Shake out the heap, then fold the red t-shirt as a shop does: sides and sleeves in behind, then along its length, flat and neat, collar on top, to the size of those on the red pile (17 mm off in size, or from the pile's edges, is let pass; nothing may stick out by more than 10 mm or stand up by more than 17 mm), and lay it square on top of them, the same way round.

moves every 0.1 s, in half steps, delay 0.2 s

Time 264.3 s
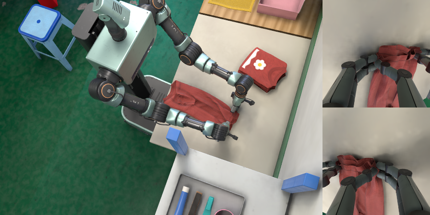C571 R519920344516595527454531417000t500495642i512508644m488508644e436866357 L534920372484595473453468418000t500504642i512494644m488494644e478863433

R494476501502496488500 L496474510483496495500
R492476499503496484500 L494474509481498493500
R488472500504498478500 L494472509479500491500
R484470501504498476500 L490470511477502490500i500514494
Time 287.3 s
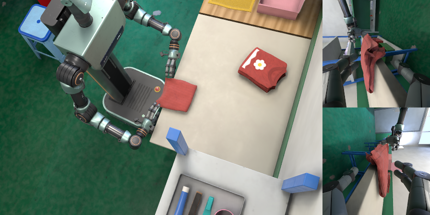C571 R425922377548524585509403522084t500449646i512550647m488550647e333883367 L445922430483533407512594532084t500551646i512450647m488450647e388882521

R514500537i500502500m500502500 L490500464t500501500m500498500
R516498539t500499500 L488498460t500501500
R516498537 L490498464
R513498531 L491498470
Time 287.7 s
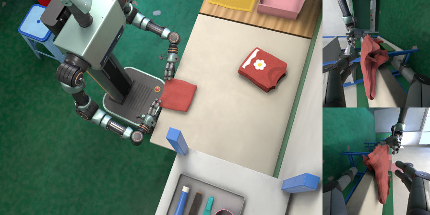C571 R428922383548524585509403523088t500447646i512552647m488552647e334885372 L443922424483534407512594532088t500553646i512448647m488448647e385884514

R510498526 L492498476
R505498517 L494498485
R502496511 L495496491
hold
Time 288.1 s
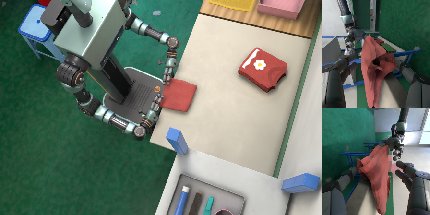C571 R431922390548524585509403523089t500446646i512553647m488553647e336886377 L442922417483534407512594532089t500554646i512448647m488447647e383885507

hold
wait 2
R500496502t500501500 L500496500498500500500t500499500i500501500m500501500
R500494502502500498500t500505500i500498500m500498500 L498494500t500495500i500502500m500502500
R498492502505500497500t500514500i500492500m500492500 L500492502496500501500t500487500i500509500m500509500
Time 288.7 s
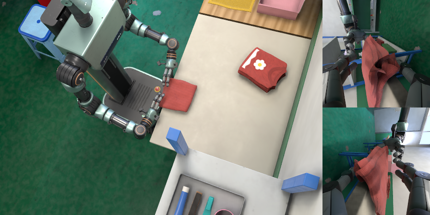C571 R432922391548524585509403523089t500446646i512553647m488553647e337886378 L441922416483534407512594532089t500554646i512448647m488447647e382885505

R498490500507500497500t500504500i500496500m500496500 L499490504496500501500t500496500i500504500m500504500
R498490498i500496500m500496500 L499488504494500501500t500499500i500504500m500504500
R498490498504500499500t500497500i500496500m500496500 L499488504493500503500t500502500i500503500m500504500
R496488499 L499490506493500503500
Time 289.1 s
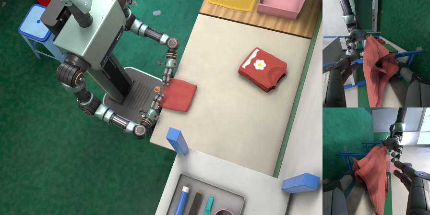C571 R432920391548521585507402520075t500455646i512548647m488548647e337886378 L441921416482531407511595530075t500545646i512453647m488453647e383885506

R496488501502500498500t500502500i500496500m500496500 L499490506491500503500t500498500i500505500m500504500
R496490501t500504500i500496500m500496500 L497490506489500502500t500496500m500504500
R496490501i500496500m500496500 L497490508487500504500i500505500m500504500
R496490501502500500500t500503500i500495500m500495500 L497492508489500504500t500497500i500504500m500505500
